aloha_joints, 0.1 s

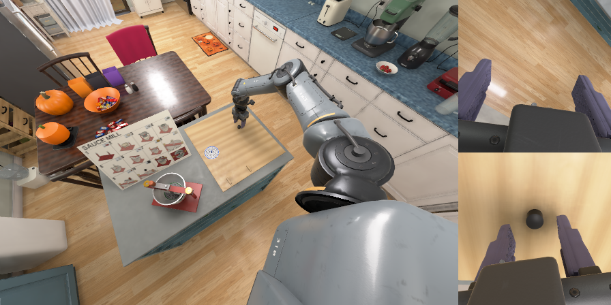R joints 73 63 -121 57 -47 17 18, 409 -638 943, -1 0 -100, 96 -28 -1, 50. L joints -17 127 24 123 -71 31 141, 386 370 1331, 0 0 -100, 0 -100 0, 94. Torso joints 709. Base. Head -63 63. Camera 189 -56 1742, 21 -40 -89, -89 -45 0
[-0.295, 2.219, 0.417, 2.142, -1.245, 0.534, 2.466, 1.00, 1.279, 1.107, -2.107, 0.987, -0.815, 0.291, 0.310, 0.53, 0.709, 0.000, 0.000, 0.000, -1.101, 1.101]

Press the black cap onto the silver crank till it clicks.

[-0.295, 2.219, 0.418, 2.141, -1.245, 0.534, 2.465, 1.00, 1.217, 1.077, -2.095, 0.943, -0.757, 0.300, 0.325, 0.53, 0.709, 0.000, 0.000, 0.000, -1.099, 1.100]
